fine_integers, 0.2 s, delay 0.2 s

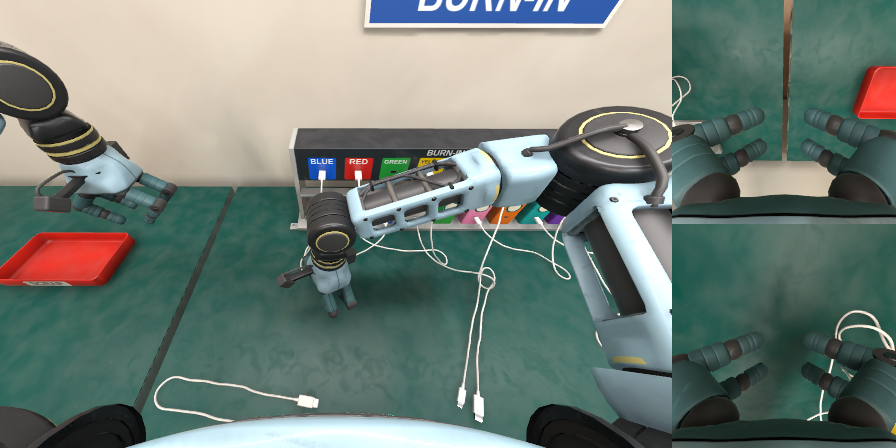R 327 20 56, -2 4 -100, 89 45 0, 34, tips 19 -25 109, 19 25 109, -19 25 110, -19 -25 110. L 400 347 211, 0 0 -100, -1 100 0, 34, tips 19 25 110, 19 -25 109, -19 -25 109, -19 25 110. Base. Head 0 50. Camera 130 2 517, 64 0 -77, 0 -100 0
32689,1958,5650,-16285,-26369,-413,3350,1857,-2515,10947,1857,2455,10948,-1857,2523,10985,-1857,-2452,10956,39999,34687,21071,112,-31413,-27,3375,1857,2504,10960,1857,-2490,10948,-1857,-2518,10943,-1857,2525,10951,0,0,0,7,8741

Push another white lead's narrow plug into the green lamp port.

29027,9090,5656,-22511,-21365,-566,3368,1857,-2467,10975,1857,2480,10959,-1857,2515,10995,-1857,-2514,10946,40002,34684,21073,111,-31417,-25,3384,1857,2489,10995,1857,-2535,10992,-1857,-2545,10942,-1857,2549,10949,5,2,0,-5,8733
